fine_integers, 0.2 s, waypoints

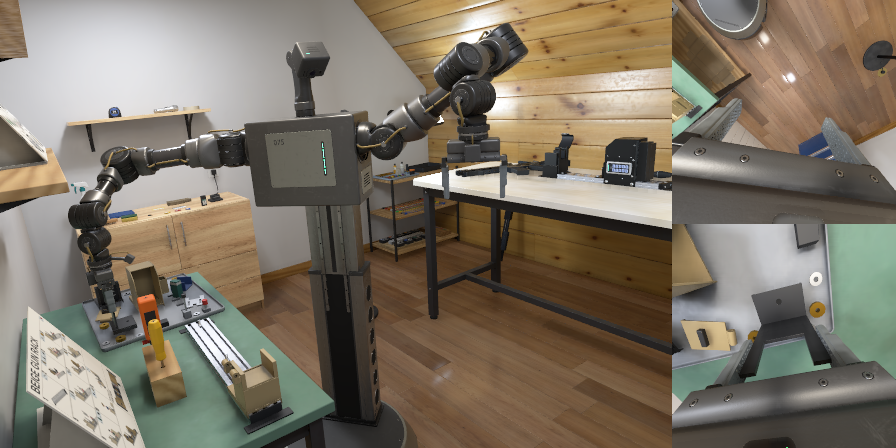R 401 -586 962, 0 0 -100, 63 78 0, 84. L 354 512 1282, 0 0 -100, 0 100 0, 110. Base. Camera 1433 560 1527, -91 -33 -27, -31 95 -9
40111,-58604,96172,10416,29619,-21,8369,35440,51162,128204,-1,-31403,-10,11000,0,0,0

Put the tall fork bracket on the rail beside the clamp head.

39772,-52251,102072,8189,30287,-31,7072,35334,51302,128184,-6,-31416,3,11000,-1,0,-13
